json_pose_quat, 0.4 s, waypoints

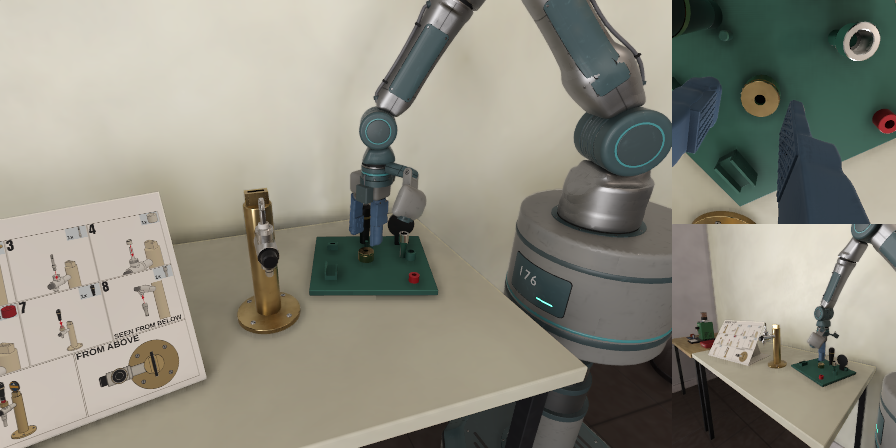R 458 -197 75, 1 1 -100, -34 94 0, 48. Base. Camera 823 519 497, -32 -84 -43, -93 36 -2
{"arm": {"position": [0.458, -0.197, 0.075], "rotation": [0.004, -0.173, 0.985, 0.002], "gripper": 0.048}, "base": [0.000, 0.000, 0.000]}

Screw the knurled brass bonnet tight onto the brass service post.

{"arm": {"position": [0.460, -0.197, 0.069], "rotation": [0.004, -0.172, 0.985, 0.000]}}
